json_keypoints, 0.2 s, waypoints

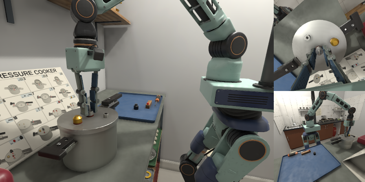R 494 337 964, 0 0 -100, 33 94 0, 24. Base. Camera 235 719 1124, 25 -94 -23, -97 -26 2
{"arm": {"points": [493.3, 336.9, 1083.6, 486.4, 316.3, 963.6, 500.7, 357.6, 963.6]}, "base": [0.0, 0.0, 0.000]}

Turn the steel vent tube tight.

{"arm": {"points": [493.4, 337.0, 1082.6, 486.2, 329.9, 962.6, 500.9, 343.8, 962.6]}}
